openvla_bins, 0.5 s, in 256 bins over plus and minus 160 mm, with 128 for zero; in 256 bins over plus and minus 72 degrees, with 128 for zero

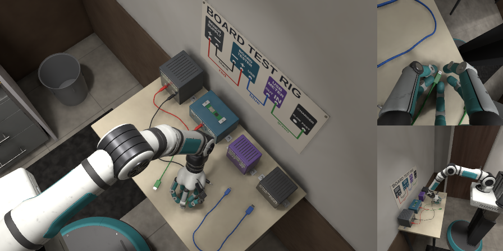R -11 263 1349, -20 82 53, -80 -45 39, 30, tips 0 -23 147, 23 -7 147, 14 19 147, -12 18 146, -20 -8 147. Base. Camera 1369, -1 -39 -92

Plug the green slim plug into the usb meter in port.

128 129 130 128 128 128 22 128 131 126 125 129 125 126 125 125 130 125 125 132 130 124 128 128 128
